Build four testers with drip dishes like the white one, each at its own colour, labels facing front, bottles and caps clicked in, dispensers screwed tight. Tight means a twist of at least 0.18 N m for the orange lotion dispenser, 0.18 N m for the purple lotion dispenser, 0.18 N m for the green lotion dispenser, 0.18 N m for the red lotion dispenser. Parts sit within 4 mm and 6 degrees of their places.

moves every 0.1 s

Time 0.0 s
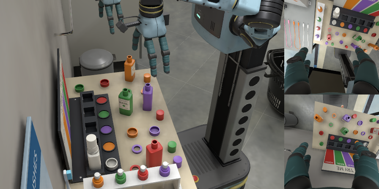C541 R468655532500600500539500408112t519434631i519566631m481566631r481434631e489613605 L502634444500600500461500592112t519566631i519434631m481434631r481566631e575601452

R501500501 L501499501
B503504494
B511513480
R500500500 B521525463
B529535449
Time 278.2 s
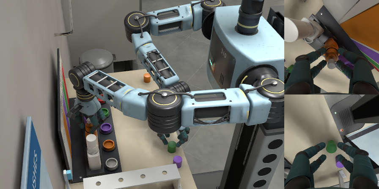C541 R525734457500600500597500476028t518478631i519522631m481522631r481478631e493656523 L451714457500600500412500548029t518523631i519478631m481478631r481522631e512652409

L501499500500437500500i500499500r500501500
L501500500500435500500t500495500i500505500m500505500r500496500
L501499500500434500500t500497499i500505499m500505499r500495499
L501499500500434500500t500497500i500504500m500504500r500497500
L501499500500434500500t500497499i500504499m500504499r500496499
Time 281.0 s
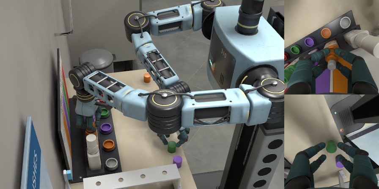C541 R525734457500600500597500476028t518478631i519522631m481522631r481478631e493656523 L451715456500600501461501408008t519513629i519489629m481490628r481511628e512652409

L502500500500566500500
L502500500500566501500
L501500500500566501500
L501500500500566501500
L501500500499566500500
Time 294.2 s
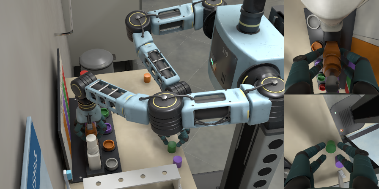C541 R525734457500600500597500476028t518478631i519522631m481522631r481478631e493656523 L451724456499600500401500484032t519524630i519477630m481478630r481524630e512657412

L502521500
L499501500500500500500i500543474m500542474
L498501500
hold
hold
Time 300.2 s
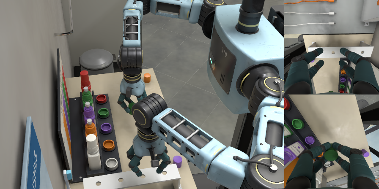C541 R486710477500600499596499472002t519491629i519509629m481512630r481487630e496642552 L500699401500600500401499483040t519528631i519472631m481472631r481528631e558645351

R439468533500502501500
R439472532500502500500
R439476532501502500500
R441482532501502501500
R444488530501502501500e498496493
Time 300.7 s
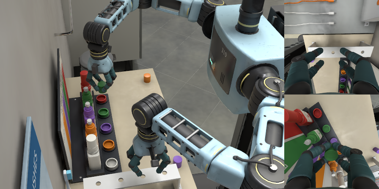C541 R458697492501600499595499469002t519491629i519509629m481512630r481487630e498639558 L500699401499600500401499483040t519528631i519472631m481472631r481528631e558646351

R454498525
R466507518
R481521510
R492530505
R499527501500501501500
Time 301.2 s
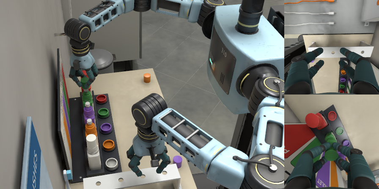C541 R443702500501600500595499468002t519491629i519509629m481512630r481487630e496641555 L500699401500600500401499483040t519528631i519472631m481472631r481528631e558646351

R501516501500501501500
R501506500t500502499i500495498m500493497r500507497
hold
hold
hold
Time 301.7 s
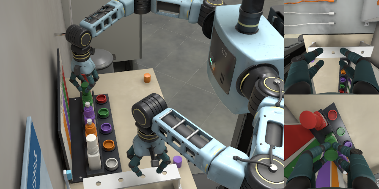C541 R443706500500600500594500467002t519490629i519509629m481512630r481486630e496643555 L500699401500600500401500483040t519528631i519472631m481472631r481528631e558646351

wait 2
R502501500
R502503499
R502504499
R501503500
R501503500
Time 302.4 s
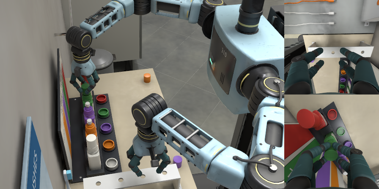C541 R443708499500600500594500467002t519490629i519509629m481512630r481486630e496644555 L500699401500600500401500483040t519528631i519472631m481472631r481528631e558646351

R501503501
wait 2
Rt499504499i500494497m500492497r500509497
Rt499505499i500492497m500491497r500511497
Rt499505498i500491496m500490496r500512496
Rr500511496
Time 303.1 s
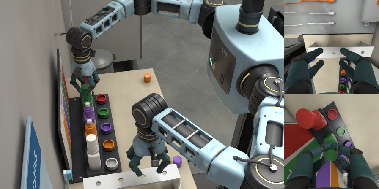C541 R443708499500600500594500467002t519491630i519509629m481512630r481487630e496644555 L500699401500600500401500483040t519528631i519472631m481472631r481528631e558646351

R501501500t500497500i500500499m500498498r500503498
R501502500t500483502i500516502m500513501r500488501
Rt500474502i500527502m500524501r500478501
R501502501t499475501i500527501m500524501r500476501
R501501501t500486500i500517500m500516500r500484500
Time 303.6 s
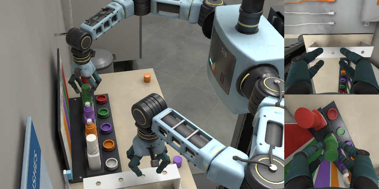C541 R443709499500600500594500467046t519468631i519529631m481530631r481470631e496644554 L500699401500600500401500483040t519528631i519472631m481472631r481528631e558646351

R501501501r500493500
R501503501t500499500
R501506501
R501508501
R501508501
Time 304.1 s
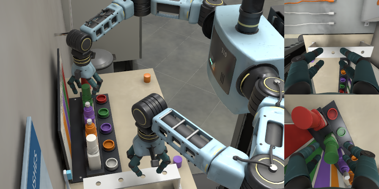C541 R443711499500600500594500467058t519463631i519537631m481537631r481463631e496645554 L500699401500600500401499483040t519528631i519472631m481472631r481528631e558646351

R501508501
R501507501
R501508501
R501508501
R501508501
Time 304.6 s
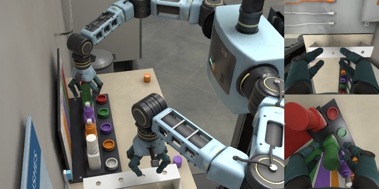C541 R443715499500600500594500467058t519463631i519537631m481537631r481463631e496647554 L500699401500600500401500483040t519528631i519472631m481472631r481528631e558646351

R501508501
R501511501
R501515500e499504496
R502517500
R501517500
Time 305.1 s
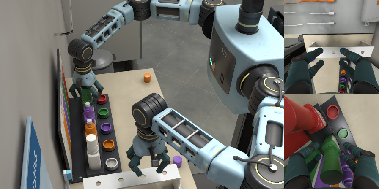C541 R443721499500600500594500467058t519463631i519537631m481537631r481463631e496649553 L500699401500600500401500483040t519528631i519472631m481472631r481528631e558646351

R501515501
R501513501
R501511501
R501511500
R502511501
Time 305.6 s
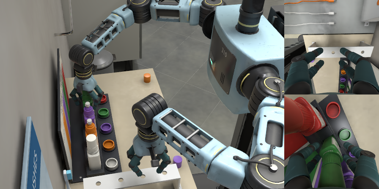C541 R443726499500600500594500467058t519463631i519537631m481537631r481463631e495652552 L501698401499600500401499483040t519528631i519472631m481472631r481528631e558646351

R501513501
R501515501
R500516501
hold
hold
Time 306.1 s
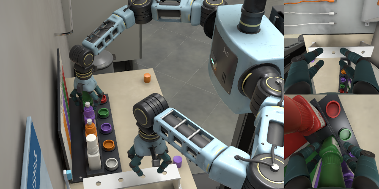C541 R443727499499600499594500467058t519463631i519537631m481537631r481463631e495652552 L501698401499600500401499484040t519528631i519472631m481472631r481528631e558646351

hold
R502516502
R502517502
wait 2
R501518501
R501519501
hold
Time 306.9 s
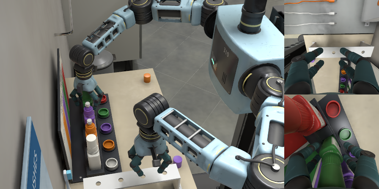C541 R443727499499600499594500467058t519463631i519537631m481537631r481463631e495653552 L501698401499600500401499483040t519528631i519472631m481472631r481528631e558646351

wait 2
R502512502
R502506502
R501501501
R501495501
R502486501
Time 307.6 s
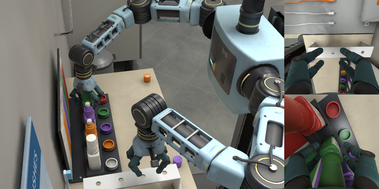C541 R443726499500600499594500467058t519463631i519537631m481537631r481463631e495652552 L500699401500600500401500483040t519528631i519472631m481472631r481528631e558646351

R502475501e500486502 Le500500500
R502460501e501480504 Le499500501
R503449504e502477506
R506443512e506476514
R509444522t500506500i500494500m500494500r500506500e510476521
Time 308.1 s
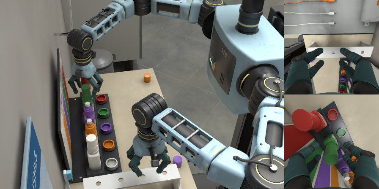C541 R444708501499600500594500467058t519463631i519537631m481537631r481463631e497644556 L500698401500600500401500483040t519528631i519472631m481472631r481528631e558645351

R516454538t500512500i500488500m500488500r500512500
R522467550t500512500i500488500m500488500r500512500
R529483557t500505500i500496500m500495500r500505500
R533496559t500505499i500493499m500493499r500507498
R537508557t500504500i500495500m500496500r500505500
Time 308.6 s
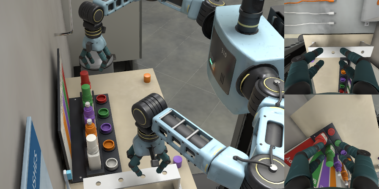C541 R454695522499600499594501467036t519474631i519526631m481526631r481474631e509639576 L500698401500600500401500483040t519528631i519472631m481472631r481528631e558646351

R540517553t500503499i500496499r500505499
R543525550t500506498i500492498m500492498r500509498
R546530547t500501500i500498500m500498500r500502500
R550535544t500504500i500494499m500495499r500505499
R553538541t500498501i500503501m500502501r500496501
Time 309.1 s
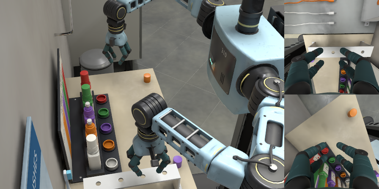C541 R473706544499600499594501467023t519480630i519519630m481520630r481481630e532646594 L500698401500600500401500483040t519528631i519472631m481472631r481528631e558646351

R556540538
R557540534m500503501r500496501
R555539528e559507509
R549538522e549506504
R536535514
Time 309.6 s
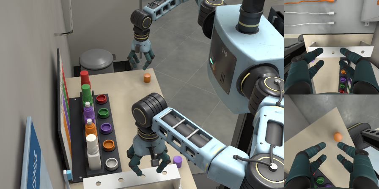C541 R496722558499600500594501467027t519478631i519522631m481522631r481478631e559651601 L500698401500600500401500483040t519528631i519472631m481472631r481528631e558646351

R522532508
R510524504
R504516501
R501508500
hold
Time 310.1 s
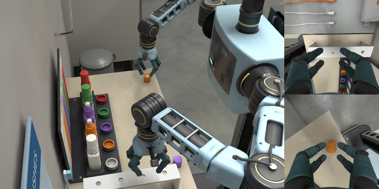C541 R503735561500600500594500467028t519478631i519522631m481522631r481478631e562651601 L500699401500600500401500483040t519528631i519472631m481472631r481528631e558646351

hold
R501499500
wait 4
R501499499
hold
hold
hold
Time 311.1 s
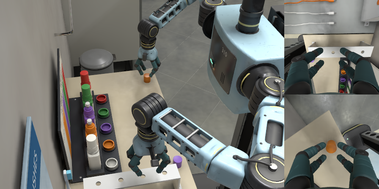C541 R503735561500600500594500467028t519478631i519522631m481522631r481478631e562651601 L500699401500600500401500483040t519528631i519472631m481472631r481528631e558646351

R501508500
R500516500t500503500i500497500m500497500r500503500
R500521500i500496499m500495499r500505499
R500519500t500504500i500496500m500496500r500504500
R501513499t500505500i500495500m500495500r500505500
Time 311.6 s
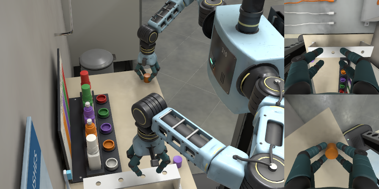C541 R503741561500600500594500467022t519481631i519519630m481518631r481482631e558651601 L500699401500600500401500483040t519528631i519472631m481472631r481528631e558646351

R501506499t500503499i500495499m500495499r500505499
R501502500t500503500i500497500m500497500r500504500
Rt500504501i500497501m500496501r500504501
R501500500t500503501m500497501r500503501
Rt500504500i500496500m500496500r500504500
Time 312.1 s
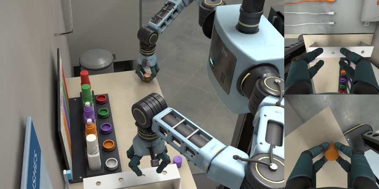C541 R503743561500600500594500467012t519487631i519514631m481513631r481487632e557651601 L500699401500600500401499483040t519528631i519472631m481472631r481528631e558646351

Rt500502499i500498499m500497499r500503499
R501499500t500505498i500493497m500493497r500507497
R501494500t500507497i500488495m500488495r500512495
R501487499t500508496i500487494m500487494r500513494
R499479496t500507497i500488495
